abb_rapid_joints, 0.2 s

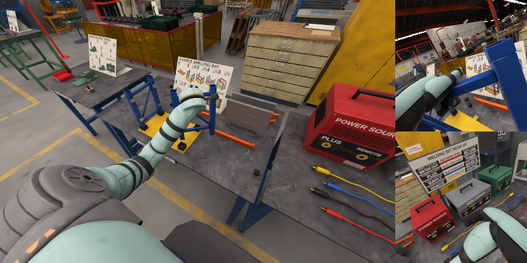R joints 68 138 -44 131 -77 52 -90, 382 -348 1264, 48 66 -57, 59 -73 -34, 81, tips 13 -10 103, 18 89 104, 3 90 105. L joints 29 26 -4 116 25 -121 111, 542 345 1016, 47 6 -88, -45 -84 -30, 0, tips 54 -80 67, 18 -33 58, 4 -37 44. Torso joints 278. Base. Head 32 43. Camera 110 44 1404, 55 38 -74, 52 -85 -5
T_ROB_R: MoveAbsJ [68.1,137.5,-43.9,130.7,-77.4,52.5,-90.2], vmax, fine, tool0;
T_ROB_R: g_MoveTo 80.6;
T_ROB_R: Set_thumb [12.7,-10.4,103.3];
T_ROB_R: Set_index [17.8,89.0,104.3];
T_ROB_R: Set_middle [3.4,89.7,105.3];
T_ROB_L: MoveAbsJ [29.5,26.0,-3.9,115.8,25.2,-121.2,111.3], vmax, fine, tool0;
T_ROB_L: g_MoveTo 0.0;
T_ROB_L: Set_thumb [53.6,-80.3,66.7];
T_ROB_L: Set_index [18.0,-32.7,57.9];
T_ROB_L: Set_middle [4.3,-36.9,43.6];
Set_torso [277.7];
Set_base [0.0,0.0,0.0];
Set_head [31.6,43.4];

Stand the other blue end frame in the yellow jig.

T_ROB_R: MoveAbsJ [68.3,137.7,-44.2,130.8,-77.2,52.4,-90.4], vmax, fine, tool0;
T_ROB_R: Set_thumb [12.6,-10.3,103.3];
T_ROB_R: Set_middle [3.4,89.6,105.3];
T_ROB_L: MoveAbsJ [32.0,23.2,-2.7,113.3,22.7,-128.1,115.6], vmax, fine, tool0;
T_ROB_L: Set_thumb [53.7,-80.2,66.9];
T_ROB_L: Set_index [18.4,-33.2,51.2];
T_ROB_L: Set_middle [3.8,-40.6,44.1];
Set_base [0.0,-0.1,0.0];
